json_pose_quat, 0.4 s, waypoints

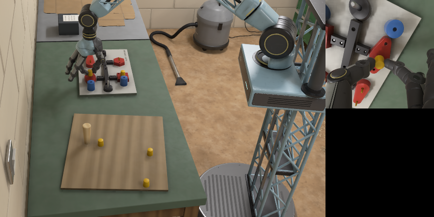R 838 -147 929, 1 -2 -100, 85 52 0, 14, tips 0 -20 175, 30 105 172, 0 18 178, -30 97 175. Base. Camera 540 1535 2031, -3 -79 -61, -100 -3 9
{"arm": {"position": [0.838, -0.147, 0.929], "rotation": [0.010, 0.488, 0.873, -0.008], "gripper": 0.014, "thumb": [0.000, -0.020, 0.175], "index": [0.030, 0.105, 0.172], "middle": [0.000, 0.018, 0.178], "ring": [-0.030, 0.097, 0.175]}, "base": [0.000, 0.000, 0.000]}

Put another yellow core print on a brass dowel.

{"arm": {"position": [0.838, -0.147, 0.916], "gripper": 0.000, "thumb": [0.000, -0.003, 0.168], "index": [0.030, 0.108, 0.170], "middle": [0.000, -0.011, 0.165], "ring": [-0.030, 0.095, 0.176]}}
